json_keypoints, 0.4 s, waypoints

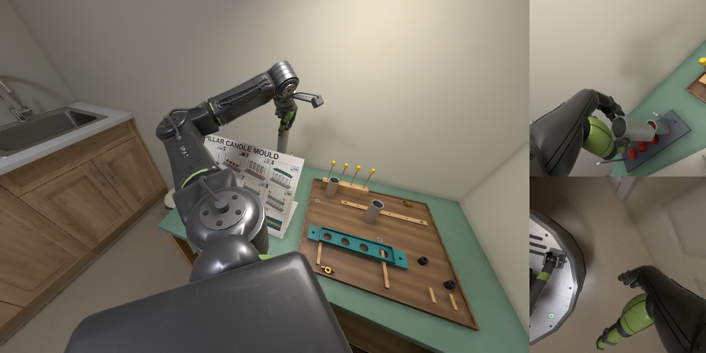R 122 -332 437, -71 23 -67, 61 -28 -74, 96, tips 15 -12 123, 21 106 124, 4 106 125, -13 107 122, -28 104 102. L 292 643 1116, -14 15 -98, -69 -73 -1, 33, tips 15 -20 125, 24 -69 126, 6 -67 126, -10 -43 56, -22 -42 51. Base. Head 73 42. Camera 44 82 1425, 22 71 -67, 96 -29 0
{"right": {"points": [207.3, -359.3, 517.8, 87.0, -316.1, 480.4, 158.0, -348.2, 394.5], "thumb": [15.0, -12.1, 123.1], "index": [21.1, 105.7, 124.2], "middle": [4.0, 106.4, 125.3], "ring": [-12.5, 106.7, 121.6], "little": [-28.1, 104.4, 102.2]}, "left": {"points": [308.6, 624.5, 1232.9, 273.6, 623.8, 1115.2, 309.8, 662.0, 1115.9], "thumb": [15.3, -20.0, 124.6], "index": [24.2, -68.6, 125.7], "middle": [5.8, -66.7, 125.8], "ring": [-10.0, -43.3, 55.8], "little": [-21.7, -41.8, 51.0]}, "base": [0.0, 0.0, 0.000], "head": [1.273, 0.730]}

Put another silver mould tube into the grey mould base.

{"right": {"points": [207.5, -359.5, 517.7, 87.1, -316.2, 480.4, 158.1, -348.3, 394.5], "thumb": [14.9, -12.0, 123.1], "index": [21.1, 105.6, 124.3], "ring": [-12.6, 106.7, 121.6]}, "left": {"points": [279.9, 702.0, 1192.2, 251.1, 693.1, 1074.5, 263.3, 729.1, 1074.9], "thumb": [17.3, -39.0, 120.6], "index": [22.3, -58.7, 122.7], "middle": [6.5, -58.6, 122.8], "ring": [-10.2, -43.6, 55.6], "little": [-21.0, -40.9, 51.7]}, "base": [-0.1, 0.0, 0.000]}
